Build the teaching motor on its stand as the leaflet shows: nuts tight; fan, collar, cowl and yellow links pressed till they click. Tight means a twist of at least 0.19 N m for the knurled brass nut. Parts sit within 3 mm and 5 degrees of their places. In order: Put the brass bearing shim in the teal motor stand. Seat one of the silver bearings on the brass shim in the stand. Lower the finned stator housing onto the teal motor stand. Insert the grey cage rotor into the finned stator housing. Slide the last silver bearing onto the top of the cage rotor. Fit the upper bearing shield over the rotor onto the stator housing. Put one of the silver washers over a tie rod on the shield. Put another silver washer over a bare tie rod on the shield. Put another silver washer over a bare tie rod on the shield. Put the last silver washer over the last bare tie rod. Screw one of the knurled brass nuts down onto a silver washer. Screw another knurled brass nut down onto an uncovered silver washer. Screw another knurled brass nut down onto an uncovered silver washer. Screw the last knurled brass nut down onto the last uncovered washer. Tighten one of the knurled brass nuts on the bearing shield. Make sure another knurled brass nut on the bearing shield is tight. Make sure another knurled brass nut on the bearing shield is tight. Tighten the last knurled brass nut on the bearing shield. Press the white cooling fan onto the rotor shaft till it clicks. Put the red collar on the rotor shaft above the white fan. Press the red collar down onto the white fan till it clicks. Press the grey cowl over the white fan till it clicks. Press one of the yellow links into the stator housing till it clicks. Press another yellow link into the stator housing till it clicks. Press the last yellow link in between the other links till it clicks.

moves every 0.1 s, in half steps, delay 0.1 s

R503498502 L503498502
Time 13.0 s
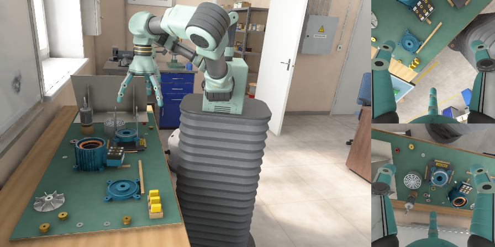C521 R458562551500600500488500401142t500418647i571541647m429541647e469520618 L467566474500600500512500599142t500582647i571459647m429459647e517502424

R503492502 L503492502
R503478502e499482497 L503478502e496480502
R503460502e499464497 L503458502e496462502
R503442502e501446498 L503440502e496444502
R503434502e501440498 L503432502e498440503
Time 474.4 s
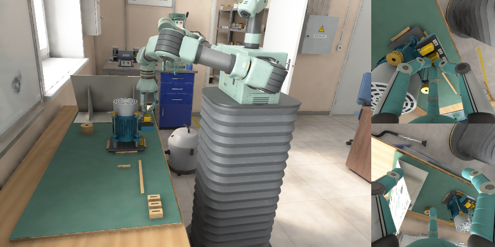C521 R475566617500600500513500401118t500433647i558533647m442533647e520526667 L462598536500600500598500520005t500510646i509495647m491495647e491519474

Lm500500501
Lm499499501
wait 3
L503504499
L503510499
L503514499
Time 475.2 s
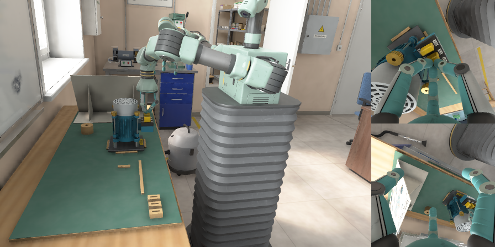C521 R475566617500600500513500401118t500433647i558533647m442533647e520526667 L462598536500600500598500520003t500510647i508495647m492495646e491519474

L502514497
L504514498
L504516498
L505518496i501500500
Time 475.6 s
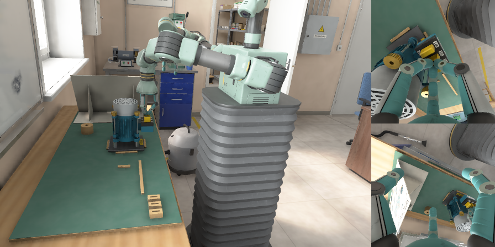C521 R475566617500600500513500401118t500433647i558533647m442533647e520526667 L462600536500600500598500520002t500510646i507496647m492495646e491520475

L505520496
hold
L502518497
Li502500501m500501501
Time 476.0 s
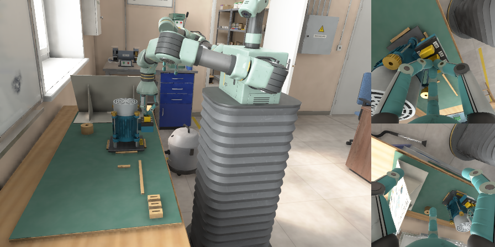C521 R476566617500600500512500401118t500433647i558533647m442533647e520526667 L462600536500600500598500520002t500509646i507495646m492495646e491521475

Lt500501501
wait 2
L503484495
L507468490t500506501i507497501m495498501
L516444470t500517501i516492500m486493501
L530428445t500518500i516491500m484491500
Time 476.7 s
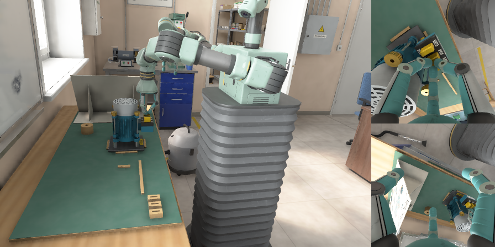C521 R475566617501600500512500401118t500433647i558533647m442533647e520526667 L462598535501600500598500520009t500513647i511494647m490494647e491520474

L544422416t500512500i511493500m488493500
L555426397
L557436387i501499500
L558442382
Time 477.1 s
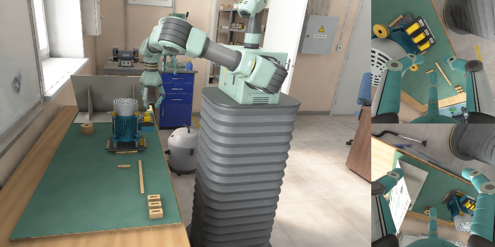C521 R475566617500600500513500401118t500433647i558533647m442533647e520526667 L469586522500600500598500520040t500528647i524486647m476487647e495510461

L556446381
L557446379
L559446380
L561446382
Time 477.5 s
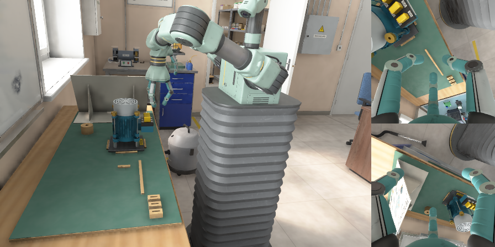C521 R475566617500600500513500401118t500433647i558533647m442533647e520527667 L478577501500600500598500520040t500528647i524486647m475486647e506503441

L558450385
L553454393
L543462411
L533470433
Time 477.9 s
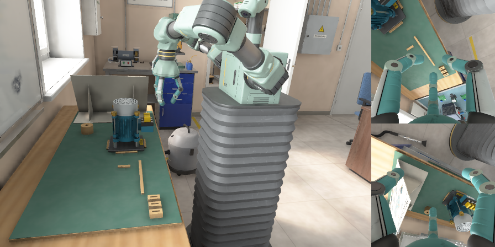C521 R475566617500600500513500401118t500433647i558533647m442533647e520527667 L488568481500600501598500520040t500528647i524486647m475486647e524498421

L521482461
hold
L505496496
hold
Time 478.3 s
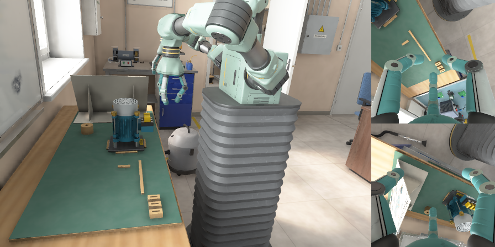C521 R475566617500600500512500401118t500433647i558533647m442533647e520527667 L490566476500600500598500520040t500528647i524486647m475486647e528498417

hold
hold
hold
hold
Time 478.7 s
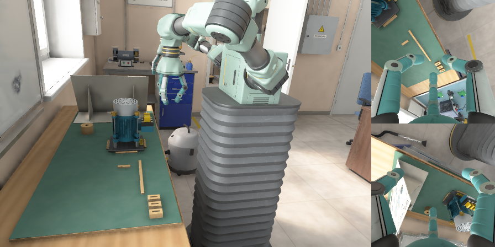C521 R475566617500600500513500401118t500433647i558533647m442533647e520527667 L490566476500600500598500520040t500528647i524486647m475486647e528497417

hold
hold
hold
hold
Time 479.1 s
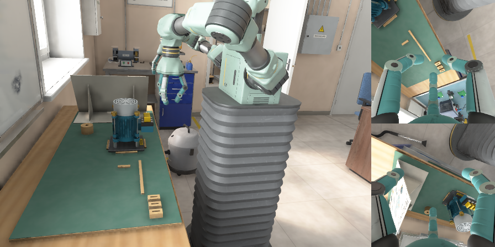C521 R475566617500600500513500401118t500433647i558533647m442533647e520527667 L490566476500600500598500520040t500528647i524486647m475486647e528497417

done
